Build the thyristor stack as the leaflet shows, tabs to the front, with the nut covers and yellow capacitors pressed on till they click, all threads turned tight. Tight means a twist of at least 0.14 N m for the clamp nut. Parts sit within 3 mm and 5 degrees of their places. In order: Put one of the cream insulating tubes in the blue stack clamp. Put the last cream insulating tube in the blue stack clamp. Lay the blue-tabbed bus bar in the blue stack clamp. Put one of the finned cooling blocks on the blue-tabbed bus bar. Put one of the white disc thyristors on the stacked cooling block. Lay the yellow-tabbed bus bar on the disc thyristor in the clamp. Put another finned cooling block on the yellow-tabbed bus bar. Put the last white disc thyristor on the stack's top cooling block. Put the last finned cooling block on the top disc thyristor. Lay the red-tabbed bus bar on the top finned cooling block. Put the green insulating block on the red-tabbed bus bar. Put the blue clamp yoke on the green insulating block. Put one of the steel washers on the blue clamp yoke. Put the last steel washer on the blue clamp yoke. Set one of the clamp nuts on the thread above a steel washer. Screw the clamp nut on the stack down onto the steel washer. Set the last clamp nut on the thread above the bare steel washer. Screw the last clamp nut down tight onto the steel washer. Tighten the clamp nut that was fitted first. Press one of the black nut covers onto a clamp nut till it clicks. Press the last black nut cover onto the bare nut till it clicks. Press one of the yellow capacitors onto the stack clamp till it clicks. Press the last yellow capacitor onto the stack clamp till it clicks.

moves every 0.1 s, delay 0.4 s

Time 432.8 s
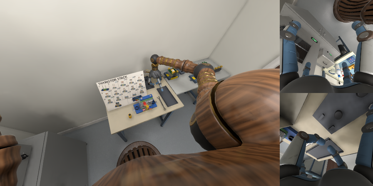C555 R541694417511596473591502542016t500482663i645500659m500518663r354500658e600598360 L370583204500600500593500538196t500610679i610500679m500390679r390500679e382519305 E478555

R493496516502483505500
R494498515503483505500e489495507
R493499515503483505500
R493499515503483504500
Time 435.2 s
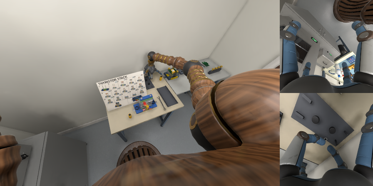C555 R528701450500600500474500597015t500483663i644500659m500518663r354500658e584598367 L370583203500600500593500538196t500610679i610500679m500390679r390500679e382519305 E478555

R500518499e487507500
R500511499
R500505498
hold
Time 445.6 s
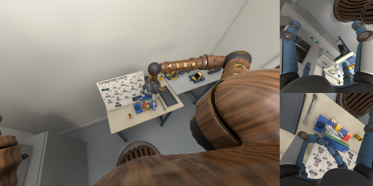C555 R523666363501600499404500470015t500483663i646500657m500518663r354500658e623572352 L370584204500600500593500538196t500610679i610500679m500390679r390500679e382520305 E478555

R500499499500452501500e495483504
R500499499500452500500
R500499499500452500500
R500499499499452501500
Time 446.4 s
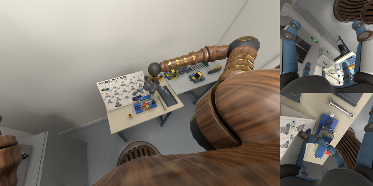C555 R523666363500600499520499402015t500483663i646500657m500518663r354500658e619558355 L370584204500600500593500538196t500610679i610500679m500390679r390500679e382520305 E478555

R500499499500468500500e495491503
hold
hold
hold
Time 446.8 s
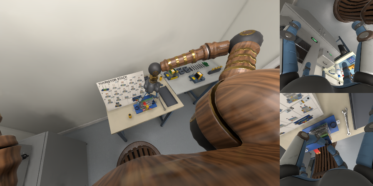C555 R523667363500600499580499440015t500483663i646500657m500518663r354500658e617552356 L370584204500600500593500538196t500610679i610500679m500390679r390500679e382520305 E478555

hold
R500499499500500500500
R500500499501499500500t500505500m500495500
R500502499501498500500
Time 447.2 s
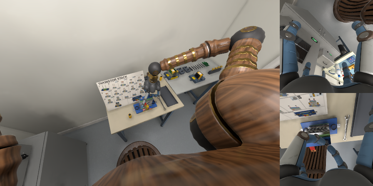C555 R523666363500600499586499448015t500483663i646500657m500518663r354500658e616550356 L370583204500600500593500538196t500610679i610500679m500390679r390500679e382519305 E478555

R500503498501505500500t500506500m500495500
R500502498501525500500t500501500m500495500
R500501498501542499500t500503498i499500501m499495497r501500501e501513501
R500502499500548499500t500503497i496500503m498494496r504500504
R500502499500549500500i495500504r505500504
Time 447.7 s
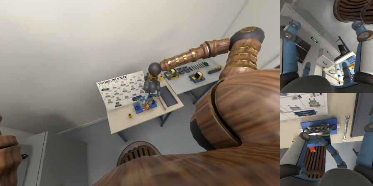C555 R523666363500600500585500447007t500487663i646500657m500514663r354500658e617551356 L370583204500600500593500538196t500610679i610500679m500390679r390500679e382519305 E478555

R500501499500549500500i494500505m499495496e503518498
R500501499500549499500i494500505r502500502
R500501499500549499500
R500501499500549499500e502519498
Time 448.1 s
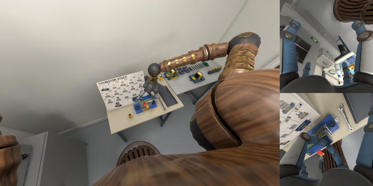C555 R523667363501600500533500406007t500487663i642500661m501513663r358500661e619558355 L370584204500600500593500538196t500610679i610500679m500390679r390500679e382520306 E478555

R500501499500549499500i498500502
R499501499500549499500e503516498
R499501499500549499500i500499500r499500499
R500501499501549499500i503500497
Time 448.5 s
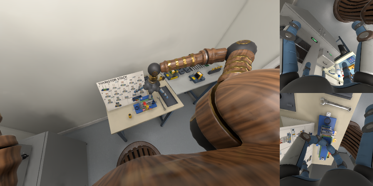C555 R523667363501600499461499408007t500487663i637500665m501514663r361500664e621565354 L370584204500600500593500538196t500610679i610500679m500390679r390500679e382520306 E478555

R500501499501549499500
R500501499500549500500e503521494
R500501499500549500500
R500501499500549499500
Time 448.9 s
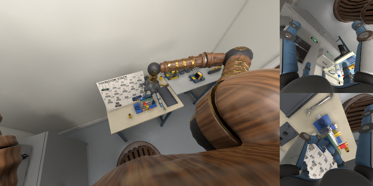C555 R523667363501600498409500458007t500487663i635500667m501514663r362500665e622572352 L370584204500600500593500538196t500610679i610500679m500390679r390500679e382520306 E478555

R500501499500549499500e501519495
R500501499500549499500
R500501499500549499500
R500501499500549500500
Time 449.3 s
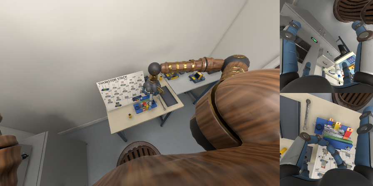C555 R523667363500600497405501530007t500487663i634500667m501514663r363500666e624581349 L370584204500600500593500538196t500610679i610500679m500390679r390500679e382520306 E478555

R500501499501549500500e502522491
R500501499501549499500
R500501499500549499500
R500501499500549499500e498524492
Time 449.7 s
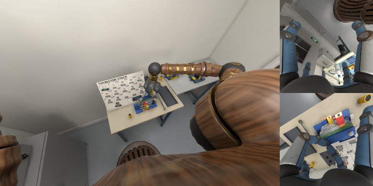C555 R523667363499600497449502586007t500487663i634500667m500514662r363500666e626590346 L370584204500600500593500538196t500610679i610500679m500390679r390500679e382520306 E478555

R500501499500550499500
R500501499500551499500
R500501499500551499500e495527490
R500501498501549499500
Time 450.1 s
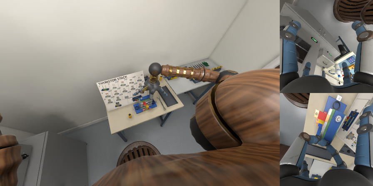C555 R523667363499600498520502598007t500487663i634500667m500514662r363500666e625600342 L370584204500600500593500538196t500610679i610500679m500390679r390500679e382520306 E478555

R500501498501532499500
R500501499500512500500
hold
hold
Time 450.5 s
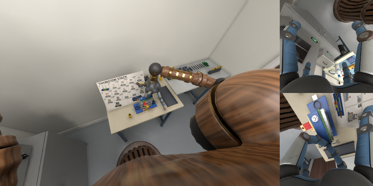C555 R522667363499600499582501557007t500487663i634500667m501514662r363500666e623611337 L370584204500600500593500538196t500610679i610500679m500390679r390500679e382520306 E478555

Rt500502499i503500498m499497498r498500499
R500500499500497500500t500501500i501500500m500499500r499500500
R501500499501479500500t500499500m500501500e503485507
R501500499501459500500t500498500m500502500
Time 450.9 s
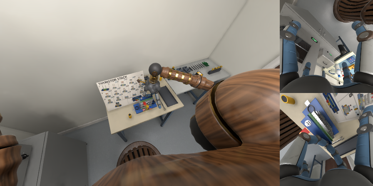C555 R522667363499600499587502549007t500487663i634500667m500514662r363500666e623613336 L370584204500600500593500538196t500610679i610500679m500390679r390500679e382520306 E478555

R501500498500450500500t500497500m501503500r501500501
R500500499500449501500e504472511
R500499499500450501500t500498500
R500499499500451500500i501500499r499500499
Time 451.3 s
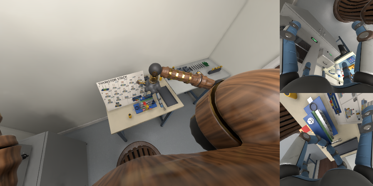C555 R523667363499600500568501573009t500486663i634500667m500515662r363500665e624608339 L370584204500600500593500538196t500610679i610500679m500390679r390500679e382520306 E478555

R500499499501451501500i503500498r496500497e501477509
R500499499501451501500i508500494m499500500r494500495
R501499499500452500500i508500493r493500494
R500499499500452500500i506500494e498476510
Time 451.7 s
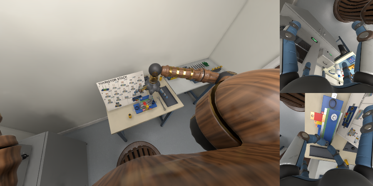C555 R522668363499600499499501600014t500483663i635500667m501517663r363500666e625597343 L370584204500600500593500538196t500610679i610500679m500390679r390500679e382520306 E478555

R500499499500452501500i504500496r496500497
R500499499500452501500i503500497
R500499499501451500500i503500497r499500499e497479508
R500499499501451500500r499500499
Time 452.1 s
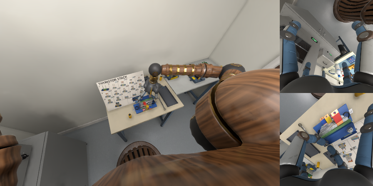C555 R523667363499600499432500573014t500483663i640500663m500517663r357500660e625586347 L370584204500600500593500538196t500610679i610500679m500390679r390500679e382520306 E478555

R500499499500452500500i504500497
R500499498500452500500e496480507
R500499498501452501500
R500499499501452501500i505500496
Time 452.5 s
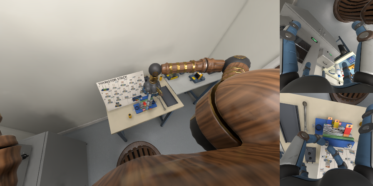C555 R523667363499600499400499507014t500483663i638500665m500517663r356500659e624577350 L370584204500600500593500538196t500610679i610500679m500390679r390500679e382520305 E478555

R500499499500452500500i505500496
R500499499500451500500e493481507
R500499499501451500500
R501499499501452501500i502500498
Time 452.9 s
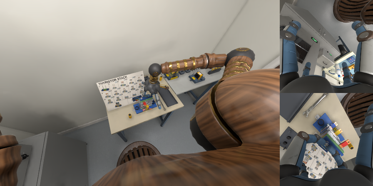C555 R523668362499600500421499439014t500483663i642500661m500517663r356500659e623569352 L370584204500600500593500538196t500610679i610500679m500390679r390500679e382520305 E478555

R500499499500452501500e495483504
R500499499501452500500
R500499499501452500500
R500499499500452500500i503500497
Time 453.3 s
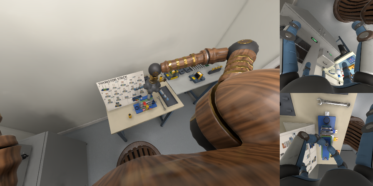C555 R523667362499600500483499401014t500483663i644500659m500517663r356500659e621561354 L370584204500600500593500538196t500610679i610500679m500390679r390500679e382520305 E478555

R500499499500452500500e491484505
R500499499501452501500
R501499499501464501500
R501499499500484500500
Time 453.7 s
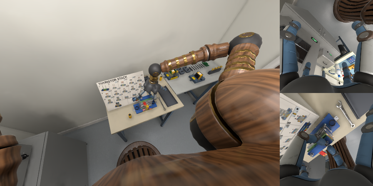C555 R523667363499600500554500416014t500483663i644500659m500517663r356500659e618554356 L370584204500600500593500538196t500610679i610500679m500390679r390500679e382520305 E478555

hold
hold
R500500499i502500498
R500500499500499500500t500505500m500495500
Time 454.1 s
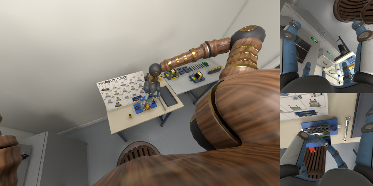C555 R523667363499600500588501453014t500483663i644500660m500517663r356500659e616549356 L370584204500600500593500538196t500610679i610500679m500390679r390500679e382520305 E478555

R500500498501501499500
R500500498501518499500t500505500m500495500
R500500498500538499500t500501499m500498498e503512500
R500501499499548500500t500503497i501500499m499495496r501500500
R500501499499550500500i499500500r502500502e506516498
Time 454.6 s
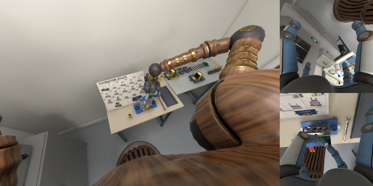C555 R523668363499600500588500453010t500486663i643500660m500515663r356500659e616549357 L370584204500600500593500538196t500610679i610500679m500390679r390500679e382520305 E478555

R500500499500549500500t500504498i499500501m499494497r502500502
R500500498500549499500
R500500498499549500500i501500499r501500500e504518497
R500500499499549500500
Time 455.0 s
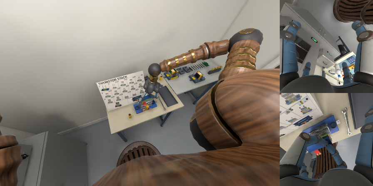C555 R523667363500600499550500414007t500487663i642500661m500514663r358500661e618555356 L370584204500600500593500538196t500610679i610500679m500390679r390500679e382519305 E478555

R500501499500549500500
R500501498500549499500i498500501m499494496r504500503e502517498
R500501498499549499500
R500501499499549500500i496500502
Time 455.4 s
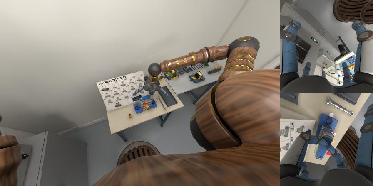C555 R523667363500600499478498402007t500487663i640500663m500514663r360500663e621562354 L370584204500600500593500538196t500610679i610500679m500390679r390500679e382520305 E478555

R499501499500549500500
R500501499500549500500e503519495
R500500499500549500500
R499501499500549500500
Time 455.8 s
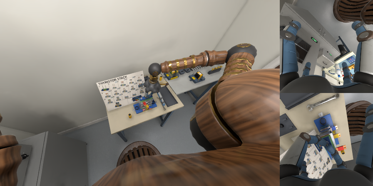C555 R523667363499600498418498443007t500487663i637500664m500514663r364500665e623570352 L370584204500600500593500538196t500610679i610500679m500390679r390500679e382520306 E478555

R500501499499549499500e502521495
R500501499499549500500
R500501499500549500500
R500501499500549500500e500523493
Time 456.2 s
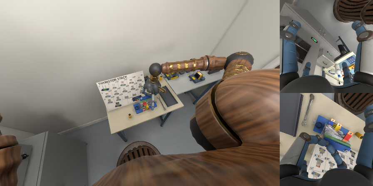C555 R523667363498600499401498513007t500487663i635500666m500514663r365500666e626578349 L370584204500600500593500538196t500610679i610500679m500390679r390500679e382520306 E478555

R500501499499549499500
R500501499499549499500
R500501499500549500500e498525492
R500501499500549500500
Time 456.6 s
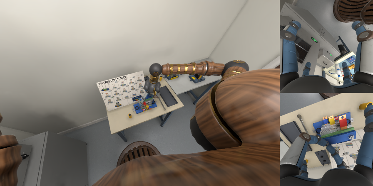C555 R523668363498600500436499577007t500487663i635500666m500514663r365500666e627588345 L370584204500600500593500538196t500610679i610500679m500390679r390500679e382520306 E478555

R500501499500549500500
R500501499500549499500e495525493
R500501499500549499500
R500501499500550499500
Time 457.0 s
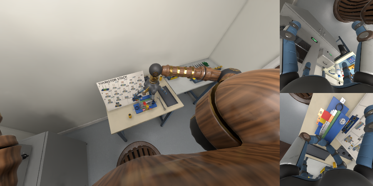C555 R523667363498600500505500600007t500487663i635500666m500514663r365500666e626598342 L370584204500600500593500538196t500610679i610500679m500390679r390500679e382520306 E478555

R500501498500540500500e493523492
R500501498500520500500
hold
hold
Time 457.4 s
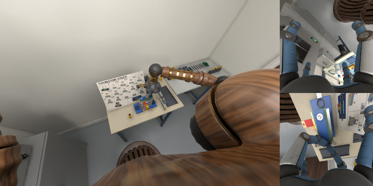C555 R522668363499600501571500570007t500487663i635500666m500514663r365500666e624610338 L370584204500600500593500538196t500610679i610500679m500390679r390500679e382520306 E478555

R500500499t500503498i500500501m499496497
R500500499500496500500t500501499i500500501m500498499
R501500499500478500500t500499500i499500500m500501500
R501500498500458500500t500498500i499500500e504475511
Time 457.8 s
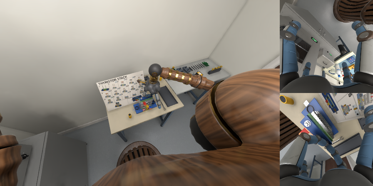C555 R522667363499600501588500548007t500487663i635500666m500514663r365500666e623613337 L370584204500600500593500538196t500610679i610500679m500390679r390500679e382520306 E478555

R500500499500450500500t500498500m501502500
R500499499500449500500t500497500m501503500
R500499499500450500500e502472512
R500499499501450500500
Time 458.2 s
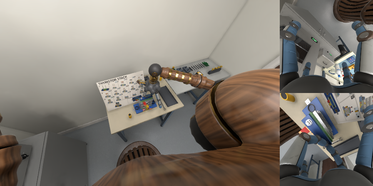C555 R523667363499600500575500566008t500486663i634500666m499514663r365500666e624607339 L370584204500600500593500538196t500610679i610500679m500390679r390500679e382520306 E478555

R500499499501451500500i506500496r495500496
R501499498500452500500i508500495r492500494e498475510
R501499499500452500500i508500494r492500493
R500499499500451500500i505500496r494500495
